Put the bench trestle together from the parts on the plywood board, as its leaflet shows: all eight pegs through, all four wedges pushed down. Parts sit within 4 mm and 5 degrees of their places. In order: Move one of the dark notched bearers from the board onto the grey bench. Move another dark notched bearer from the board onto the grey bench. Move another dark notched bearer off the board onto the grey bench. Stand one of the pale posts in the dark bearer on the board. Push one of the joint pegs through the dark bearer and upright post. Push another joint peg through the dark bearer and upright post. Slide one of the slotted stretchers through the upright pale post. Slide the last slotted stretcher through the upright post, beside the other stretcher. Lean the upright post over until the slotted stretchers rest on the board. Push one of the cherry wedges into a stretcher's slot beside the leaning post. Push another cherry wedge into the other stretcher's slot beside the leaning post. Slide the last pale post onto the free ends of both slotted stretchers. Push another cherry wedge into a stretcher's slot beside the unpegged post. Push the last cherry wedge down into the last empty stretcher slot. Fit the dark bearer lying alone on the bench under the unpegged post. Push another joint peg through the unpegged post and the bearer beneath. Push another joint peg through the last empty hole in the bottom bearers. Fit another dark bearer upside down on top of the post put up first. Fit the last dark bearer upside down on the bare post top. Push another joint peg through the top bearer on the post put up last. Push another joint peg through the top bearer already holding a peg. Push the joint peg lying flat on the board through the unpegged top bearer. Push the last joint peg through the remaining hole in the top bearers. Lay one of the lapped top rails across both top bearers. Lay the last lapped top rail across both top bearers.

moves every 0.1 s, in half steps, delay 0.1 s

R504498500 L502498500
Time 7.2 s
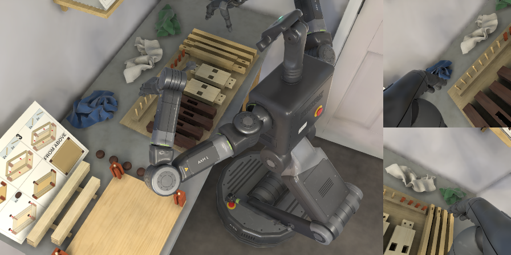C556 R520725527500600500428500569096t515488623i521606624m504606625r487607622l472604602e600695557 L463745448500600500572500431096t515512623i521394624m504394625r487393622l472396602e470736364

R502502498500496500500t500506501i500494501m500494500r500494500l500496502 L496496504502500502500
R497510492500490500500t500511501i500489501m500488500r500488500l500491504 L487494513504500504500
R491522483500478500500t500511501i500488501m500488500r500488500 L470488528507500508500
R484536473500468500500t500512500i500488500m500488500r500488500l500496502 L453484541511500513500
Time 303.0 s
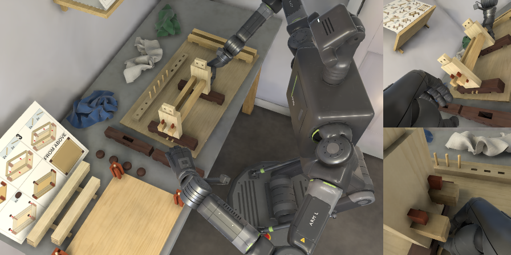C556 R508796504489577437414524545000t515540624i517551626m506544571r490540563l479539557e591715561 L483758389476590537519542411026t515473625i521432626m504433625r488432621l473430609e554734299

R500508498t501505498r500501498
R500506498502500498500i501496498l500501499
R502506500502502498500i501496499m500500499
R504506500506502498500
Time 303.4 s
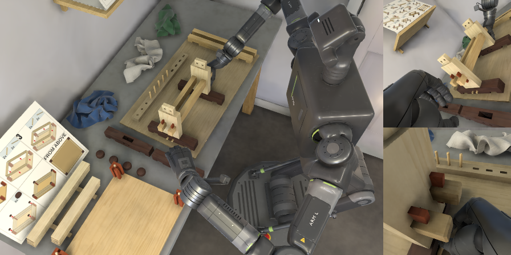C556 R507798504489577438414524545000t515540624i517551625m506544569r490541561l478540555e590715561 L483758389476590537519542411026t515473625i521432626m504433625r488432621l473430609e554734299

R506506502508504499500t500505498i500497499
R504502504508506499500
R506500506508506499500t500504499
R506500506508506499500t500506498i501495498
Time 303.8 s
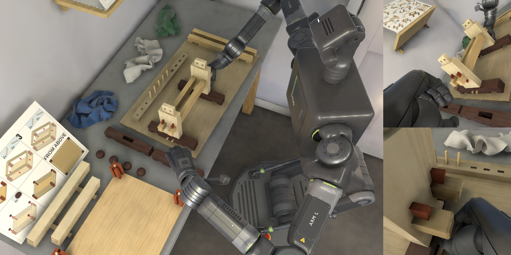C556 R508798505488580441415522548000t515540624i517551625m506544568r490541561l478540555e590715561 L483758389476590537519542411026t515473625i521432626m504433625r488432621l473430609e554734299

R506500506506504500500t501508498i501493498m500500499r500501498l501500499
Rm500501498l501500498
Rt501508498m500500497r500501498l500501498
Rm500500498r500501498l500501498
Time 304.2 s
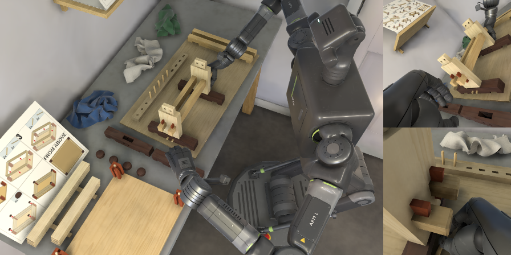C556 R509798506486582444416520550000t514540624i517550625m506544567r490542559l479540554e591715561 L483758389476590537519542411026t515473625i521432626m504433625r488432621l473430609e554734299

Ri500493497
Rt501509498m500501499
R500500500500502500500t502508498i501494498
R502500500500500506500t501502499i500499500m500500503r500500502l501499502
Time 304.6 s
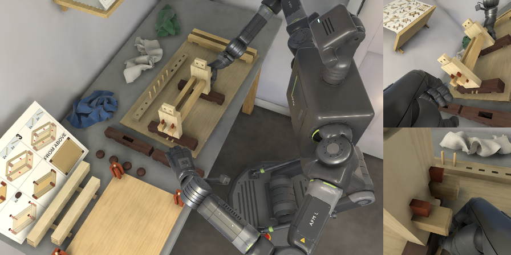C556 R509798506486582444416520550000t514540625i517551625m506545565r490542558l478541552e591715561 L483758389476590537519542411026t515473625i521432626m504433625r488432621l473430609e554734299

R502498498501500510500t501494499i499508500m500499507r500497504l500499503
R504496496501498516500t501491500i499511500m500499508r500499504l500498505
R504494494501498518500i499511500l500500503
R505496492503496516500i499506500r500500502l500500503
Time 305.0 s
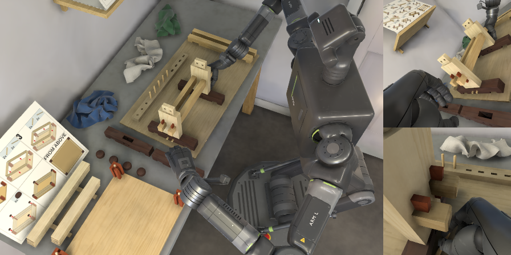C556 R509798505480581445415514550002t515534624i516559625m506544572r490541562l478540557e592714561 L483758389476590537519542411026t515473625i521432626m504433625r488432621l473430609e554734299

R503496492503498514500m500500501r500500502
R503498492505498514500r500500502
R501498490505500512500r500500502
R501502492505500510500l501499501
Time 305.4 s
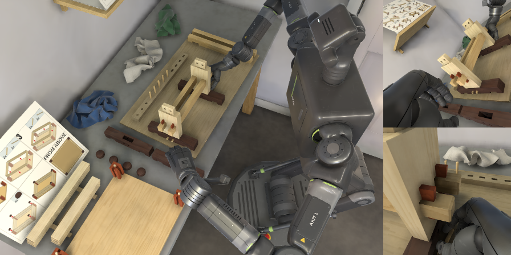C556 R510798504473580446413504549006t515532625i515562625m506544574r490541564l478540559e592715561 L483758389476590537519542411026t515473625i521432626m504433625r488432621l473430609e554734299

R500504494504500506500
R500506496r500499501
R500506498502500500500
R500506500502502498500
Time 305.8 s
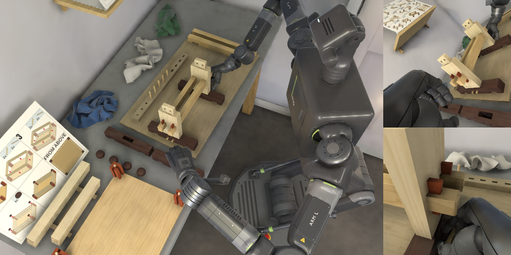C556 R510798503471580448413500549006t515532625i515562625m506544574r490540566l479539560e591716561 L483758389476590537519542411026t515473625i521432626m504433625r488432621l473430609e554734299

R502506502504504498500
R504504502506508496500
R504504504506510496500
R504502506506510496500t497499500
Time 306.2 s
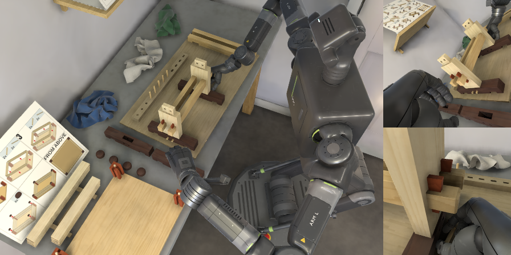C556 R510799504470582451415500552006t518532624i515562625m506544574r490540566l479539560e590716561 L483758389476590537519542411026t515473625i521432626m504433625r488432621l473430609e554734299

R507502508508510495500
R509502509508510495500t495498500
R511500511508508495500t495498500
R511498511508504495500t498499500
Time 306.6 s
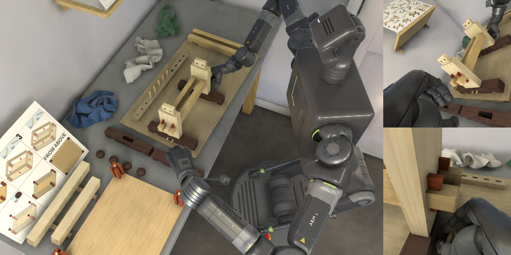C556 R511800505469585457418500558007t515531624i515562625m506544574r490540566l479539560e590716561 L483758389476590537519542411026t515473625i521432626m504433625r488432621l473430609e554734299

R513498515510502493500
R511498515510500493500
R511498517508500493500t499500500
R511498515508502493500
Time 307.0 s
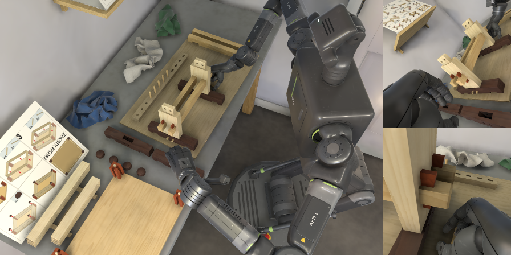C556 R514799508472588462419500558007t514531624i515562625m506544574r490540566l479539560e592715561 L483758389476590537519542411026t515473625i521432626m504433625r488432621l473430609e554734299

R511498515508502493500
R511498511508500495500
R507498510506500498500t500500499
Rt501500500
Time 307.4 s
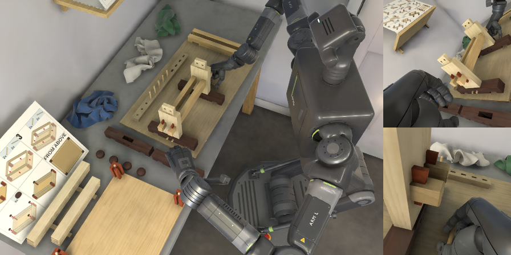C556 R516799511475591466419500559007t514531624i515562625m506544574r490540566l479539560e593714561 L483758389476590537519542411026t515473625i521432626m504433625r488432621l473430609e554734299

hold
hold
hold
hold
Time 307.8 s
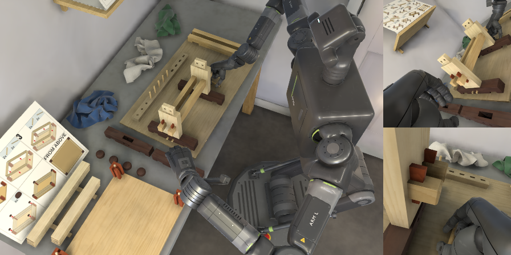C556 R516799512476591467419500559007t515531624i515562625m506544574r490540566l479539560e593714561 L483758389476590537519542411026t515473625i521432626m504433625r488432621l473430609e554734299

hold
R506498506
R511498511
R515500519
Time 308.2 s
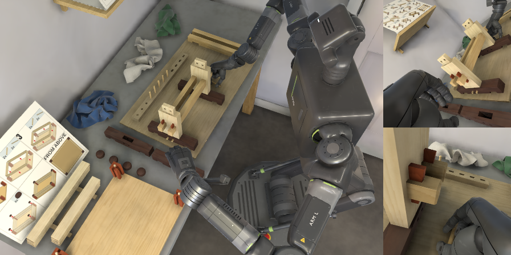C556 R517799513476591467419500559007t515531624i515562625m506544574r490540566l479539560e595713561 L483758389476590537519542411026t515473625i521432626m504433625r488432621l473430609e554734299

R517500521500502500500
R520498523
R522498525
R520498525
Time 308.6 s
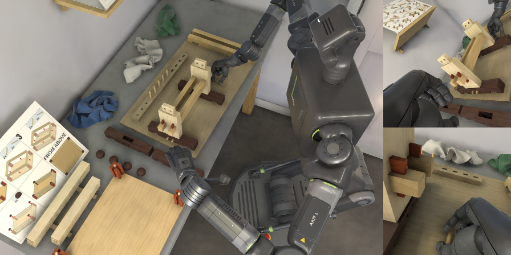C556 R521799518475591468420500560007t515531624i515562625m506544574r490540566l479539560e599709561 L483758389476590537519542411026t515473625i521432626m504433625r488432621l473430609e554734299

R520498525500502500500
R518498523
R517500521
R515498517
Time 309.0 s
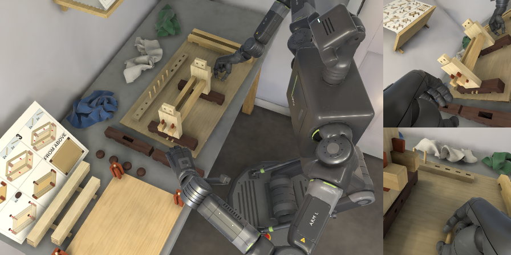C556 R524800522475591468421500561007t515531624i515562625m506544574r490540566l479539560e603706560 L483758389476590537519542411026t515473625i521432626m504433625r488432621l473430609e554734299

R513498513
R509496511
R505494508498500500500
R500486500494500502500
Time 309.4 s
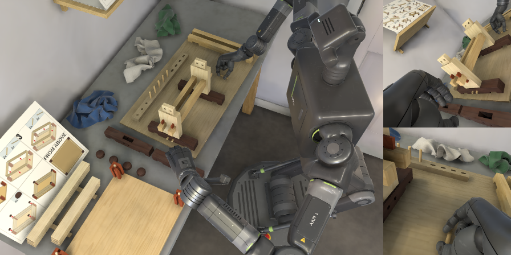C556 R526799525475591467420500561007t515531624i515562625m506544574r490540566l479539560e606704559 L483758389476590537519542411026t515473625i521432626m504433625r488432621l473430609e554734299

R493476492492500507500
R489460485487500511500
R485452479483500513500
R485452481483500513500
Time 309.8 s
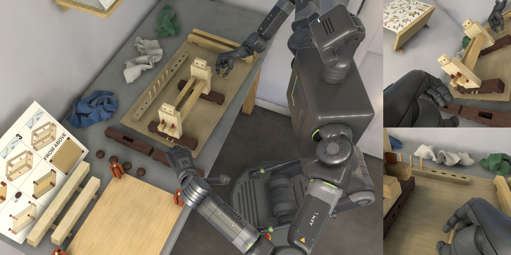C556 R525792522469586460421500561007t515531624i515562625m506544574r490540566l479539560e610702558 L483758389476590537519542411026t515473625i521432626m504433625r488432621l473430609e554734299

R487460485487500511500
R491476491490500507500
R496490494
hold
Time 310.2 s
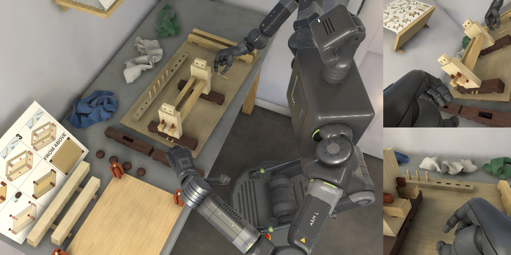C556 R523787520465582454420500561007t515531624i515562625m506544574r490540566l479539560e613701558 L483758389476590537519542411026t515473625i521432626m504433625r488432621l473430609e554734299

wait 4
R498498500502500500500
R494500504506498500500
R490500507508498499500
R485502511510496501500
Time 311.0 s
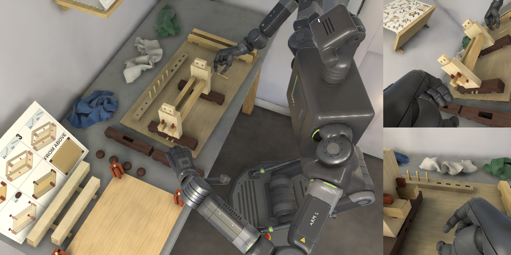C556 R522787521466583456420499560007t515531624i515562625m506544574r490540566l479539560e612701558 L483758389476590537519542411026t515473625i521432626m504433625r488432621l473430609e554734299

R481502513514494501500
R477504518518492501500
R473502522522492501500
R470502526524492500500e482512505
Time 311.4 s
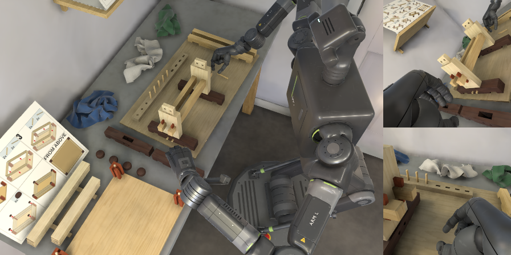C556 R519788524467586462418494557007t515531624i515562625m506544574r490540566l479539560e610702558 L483758389476590537519542411026t515473625i521432626m504433625r488432621l473430609e554734299

R466502528526492500500e482518505
R462502529528490500500e478520505
R458502533532488498500e472518506
R456500535534488496500e472520506
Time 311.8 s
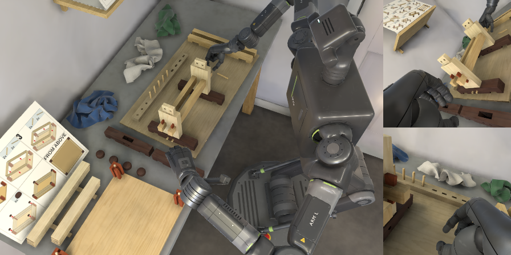C556 R512789530469592477414483549007t515531624i515562625m506544574r490540566l479539560e604705560 L483758389476590537519542411026t515473625i521432626m504433625r488432621l473430609e554734299

R454500535534488496500
R452498535536488494500
R450498535538486493500
R448494536538486491500
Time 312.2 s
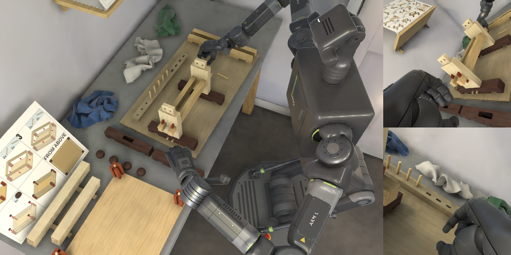C556 R503790539473596497410476536007t515531624i515562625m506544574r490540566l479539560e598709561 L483758389476590537519542411026t515473625i521432626m504433625r488432621l473430609e554734299

R448494534537484487500
R448492532537484485500
R450492529537482483500
R450490527537482481500
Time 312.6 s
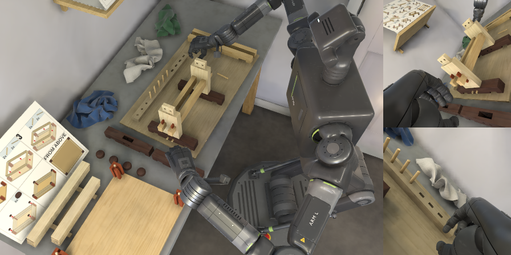C556 R493789546481596519405477520007t515531624i515562625m506544574r490540566l479539560e590714561 L483758389476590537519542411026t515473625i521432626m504433625r488432621l473430609e554734299

R451488523535480480500
R453488517533478478500
R455488513530476476500
R456488507526474474500
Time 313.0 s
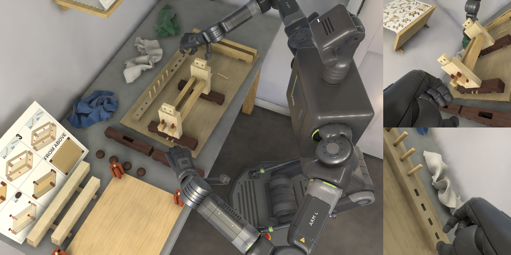C556 R484787551490592538401489502007t515531624i515562625m506544574r490540566l479539560e581719560 L482758389476590537519542411026t515473625i521432626m504433625r488432621l473430609e554734299

R458488501522472472500e451530487
R462488495520468471500e451530485
R463490488518464471500e453534483
R463488482514462473500e455526483
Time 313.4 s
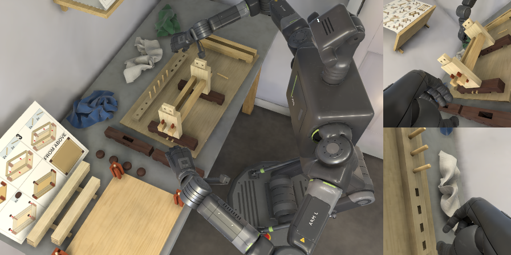C556 R476785552499586550402509482007t515531624i515562625m506544574r490540566l479539560e571725557 L482758389476590537519542411026t515473625i521432626m504433625r488432621l473430609e554734299

R466490474508458473500e455526481
R466488470506454474500e454524479
R467488464502450476500e454524477
R469490458501448478500e454522475
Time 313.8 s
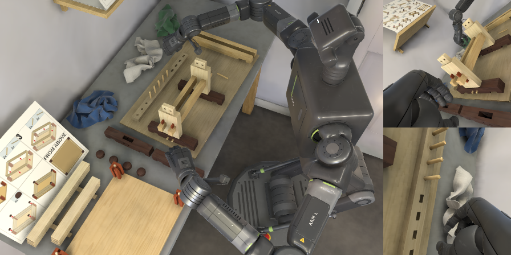C556 R469784548499584555412525460007t515531624i515562625m506544574r490540566l479539560e564729554 L482758389477590537519542411026t515473625i521432626m504433625r488432621l473430609e554734299

R471488454497446482500e458522475
R471488450493442486500e456520473
R470488446491442491500e460520473
R472486442490440495500e462518473
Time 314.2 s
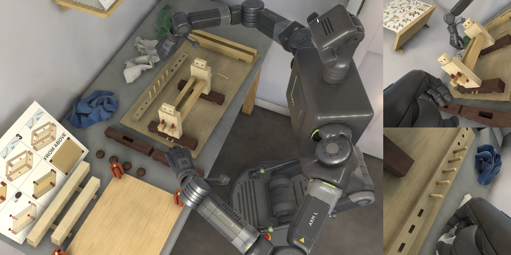C556 R462782538489586550440534428007t515531624i515562625m506544574r490540566l479539560e554734548 L482758389477590537519542411026t515473625i521432626m504433625r488432621l473430609e554734299

R474484440488440499500e464518472
R474482440486440503500e466518470
R476482440484442505500e466516470
R478482439483446509500e470514472
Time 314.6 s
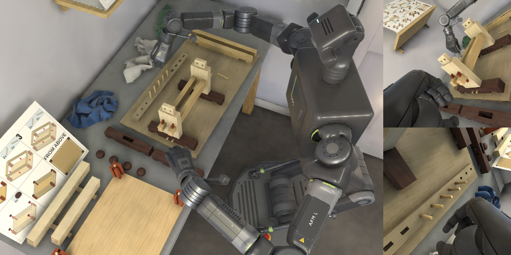C556 R456779526472590534474527407007t515531624i515562625m506544574r490540566l479539560e547737542 L482758389477590537519542411026t515473625i521432626m504433625r488432621l473430609e554734299

R480480439481448513500e472514472
R482478441481450515500e474514472
R484478443481452517500
R484476445481456519500
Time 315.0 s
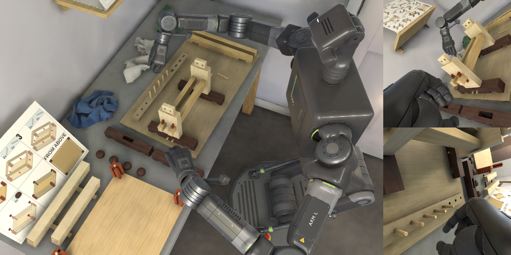C556 R451776513456589510507514401007t515531624i515562625m506544574r490540566l479539560e542740537 L482758389476590537519542411026t515473625i521432626m504433625r488432621l473430609e554734299

R484474449481460521500
R487476453483464521500
R491478457483468521500
R493478460485472519500
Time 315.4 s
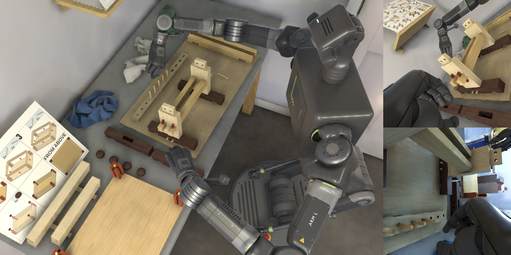C556 R447771502444582486531505405007t515531624i515562625m506544574r490540566l479539560e538741532 L482758389477590537519542411026t515473625i521432626m504433625r488432621l473430609e554734299

R494480466485476517500
R494482472487480515500
R496484476489484515500
R499484480493488513500
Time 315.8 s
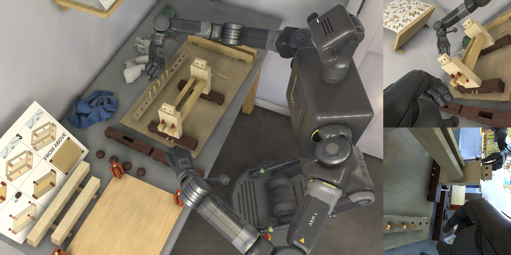C556 R446767495439573469546501411007t515531624i515562625m506544574r490540566l479539560e536742529 L482758389477590537519542411026t515473625i521432626m504433625r488432621l473430609e554734299

R499488486495490508500
R499492492496494504500
hold
R502496498498500502500
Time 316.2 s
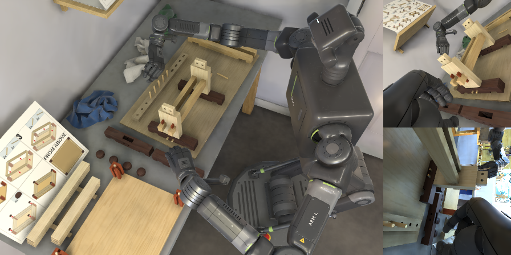C556 R445766493437569463551500414007t515531624i515562625m506544574r490540566l479539560e535743528 L482758389477590537519542411026t515473625i521432626m504433625r488432621l473430609e554734299

hold
hold
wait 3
R504498500
R506498502
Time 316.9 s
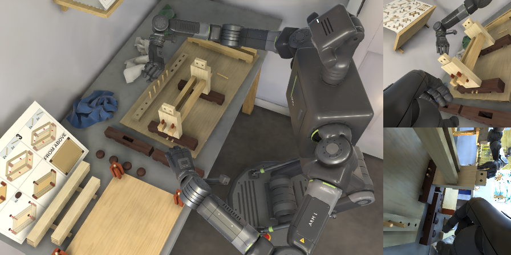C556 R445765492437568463551500414007t515531624i515562625m506544574r490540566l479539560e535743528 L482758389477590537519542411026t515473625i521432626m504433625r488432621l473430609e554734299

hold
hold
hold
R502514500t500498500i500502500
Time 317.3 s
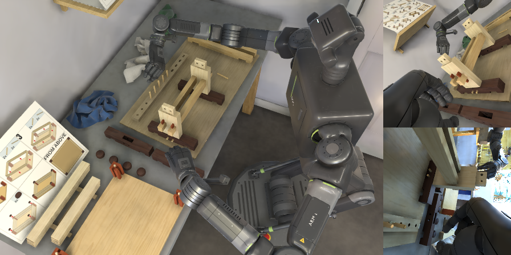C556 R446765493437568463551500414007t515531624i515562625m506544574r490540566l479539560e536743529 L482758389477590537519542411026t515473625i521432626m504433625r488432621l473430609e554734299

R502532498
R502560498500498500500
R500574500
R502572500
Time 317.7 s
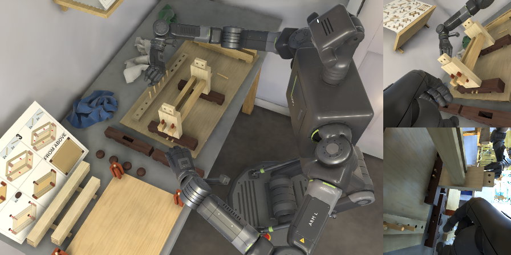C556 R445776492437568462551500414010t515529624i515564625m506544574r490540566l479539560e536747527 L482758389477590537519542411026t515473625i521432626m504433625r488432621l473430609e554734299

R502550500
R502526500502500500500
R502508500
hold
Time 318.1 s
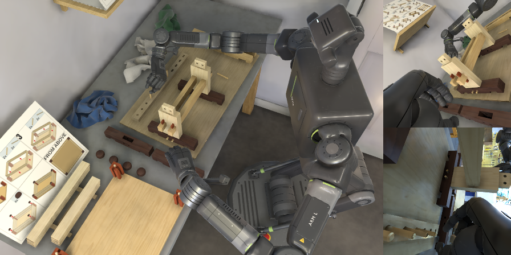C556 R445783493437568462552500414010t515529624i515564625m506544574r490540566l479539560e536749525 L482758389477590537519542411026t515473625i521432626m504433625r488432621l473430609e554734299

hold
R502502500
R502508500
R502518500
R502524500
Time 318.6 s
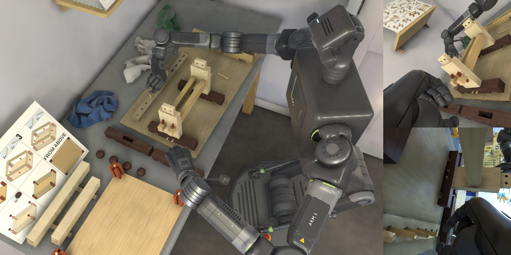C556 R445784492437568463551500414010t515529624i515564625m506544574r490540566l479539560e536750525 L482758389477590537519542411026t515473625i521432626m504433625r488432621l473430609e554734299

R502524500
R502516500
R502506500
hold
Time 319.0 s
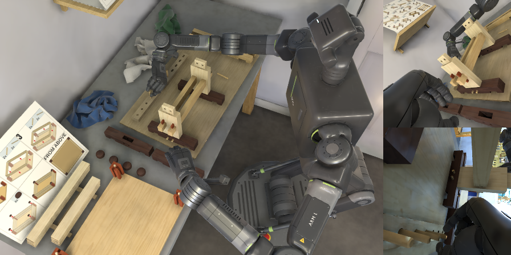C556 R445788493437568463551500414010t515529624i515564625m506544574r490540566l479539560e536751524 L482758389477590537519542411026t515473625i521432626m504433625r488432621l473430609e554734299

hold
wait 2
Rt500506500i500495500
hold
Rt500505500i500495500
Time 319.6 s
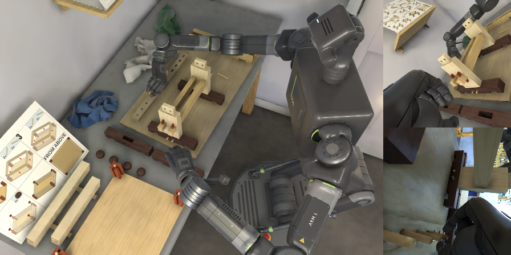C556 R445789493437568463551500414004t515533624i515560626m506544574r490540566l479539560e536751524 L482758389477590537519542411026t515473625i521432626m504433625r488432621l473430609e554734299

Rt500505500i501495500
Rt500504500i501495500
Rt500505500i501495500
Rt500503499i500497499
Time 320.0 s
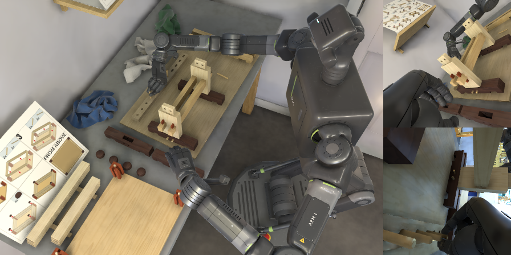C556 R445789493437568463551500414000t515537625i516557626m506544574r490540566l479539560e536751524 L482758389477590537519542411026t515473625i521432626m504433625r488432621l473430609e554734299

Rt501507497i501493497m500500498r500501498l500500498
Rt501509496i501491496m500500497r500500497
Rt501510497i502491497m500500497r500500497l501500497
Rm500500497r500500497
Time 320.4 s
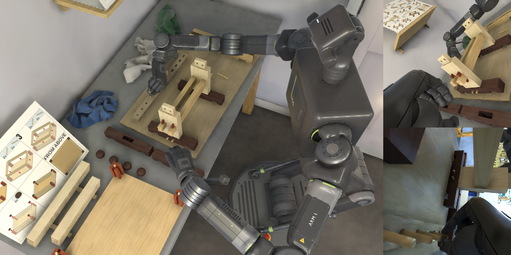C556 R445789493437568463551500414000t515538624i516556625m506544571r490540563l479539557e536751524 L482758389477590537519542411026t515473625i521432626m504433625r488432621l473430609e554734299

Rm500500497r500500497l501501497
Rt501508498i501490497m500500497r500500497
hold
Rm500500497r500500497l500500498
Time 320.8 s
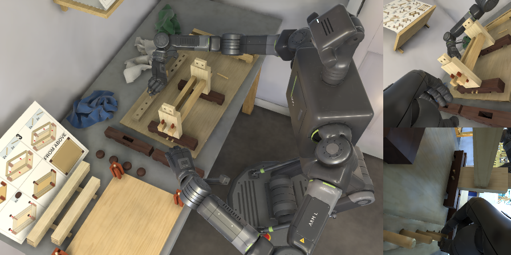C556 R445789493437568463551500414000t515538624i516556626m506544568r490540560l479540555e536751524 L482758389477590537519542411026t515473625i521432626m504433625r488432621l473430609e554734299

hold
R502494500t501509497i501491497m500500497r500501498l500500498
R502486500
R502476500m500501498r499501499l500501499
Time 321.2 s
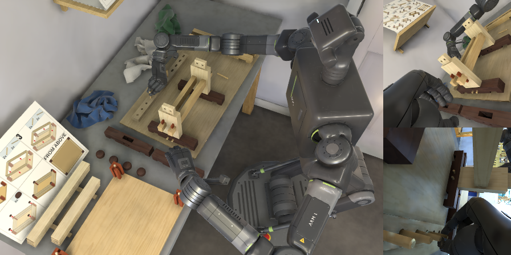C556 R445788493437568463551500414000t515537625i516556626m507544565r491541558l479540552e536751524 L482758389477590537519542411026t515473625i521432626m504433625r488432621l473430609e554734299

R502466500498500500500
R504456502498502498500m500501499r499501499l500501499
R506448504496506496500e505484520
R513436507491512493500
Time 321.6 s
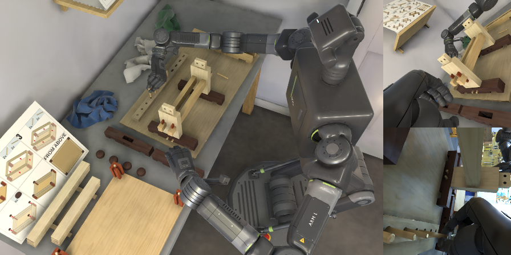C556 R446780493437569463550499413000t515537624i516556626m507545563r490542557l478541551e537749526 L482758389477590537519542411026t515473625i521432626m504433625r488432621l473430609e554734299

R519428511485520487500m500500499r500502499l500501500
R529422518479528479500
R540428523472536474500
R548442531470540470500
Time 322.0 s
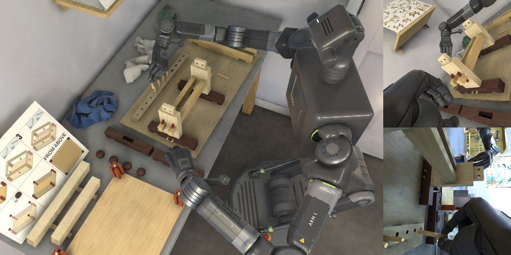C556 R451766496440572465532482407000t515537624i516556626m507545563r490543556l478542551e544748534 L482758389477590538519542411026t515473625i521432626m504433625r488432621l473430609e554734299

R554462534468542470500
R557480538468542470500e586504554
R561492540466542470500
R563496542466542468500
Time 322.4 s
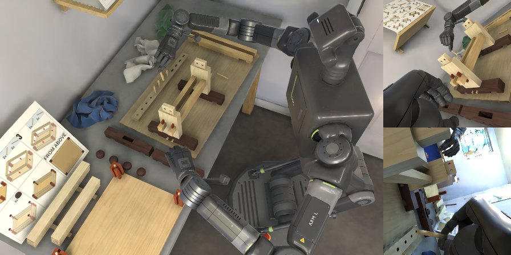C556 R462761503445576465499458409000t515537624i516556626m507545563r490543556l478542551e560748545 L482758389477590537519542411026t515473625i521432626m504433625r488432621l473430609e554734299

R565498542468542468500
R563498540468540470500
R561498540468540470500
R557498536470538472500
